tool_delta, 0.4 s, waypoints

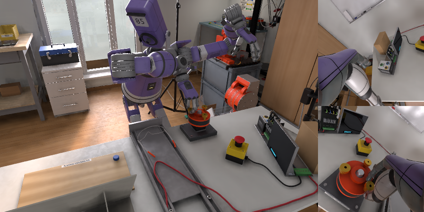R 147 554 929, 0 100 1, 44 1 -90, 24, tips 14 27 125, 24 66 126, 6 66 125, -10 40 58. L 426 353 1104, 0 100 0, -69 0 72, 96, tips 15 12 123, 21 -106 124, 4 -106 125, -13 -107 122. Base. Camera 688, -1 50 87, 100 1 0

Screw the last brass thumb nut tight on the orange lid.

R499500500499500396505t500497500i500503500m500502500r500500505 L500500500 B500500500
